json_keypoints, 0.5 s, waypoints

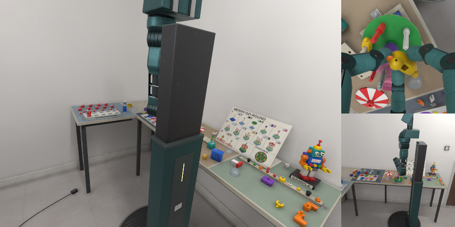R 99 -286 975, -3 -8 -100, 92 40 -6, 21, tips 0 -17 151, 18 10 152, -16 9 151. Base. Camera -635 488 1391, 73 -60 -32, -61 -79 9
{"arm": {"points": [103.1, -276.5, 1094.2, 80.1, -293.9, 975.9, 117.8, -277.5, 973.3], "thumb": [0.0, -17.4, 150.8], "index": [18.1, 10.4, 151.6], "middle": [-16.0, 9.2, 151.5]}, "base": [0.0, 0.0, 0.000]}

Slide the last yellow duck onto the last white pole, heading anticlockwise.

{"arm": {"points": [100.0, -284.3, 1055.9, 88.6, -291.7, 936.0, 112.3, -280.2, 935.9], "thumb": [0.0, -11.4, 148.5], "index": [3.1, 4.4, 144.6], "middle": [-1.0, 5.2, 144.5]}, "base": [0.1, 0.0, 0.000]}
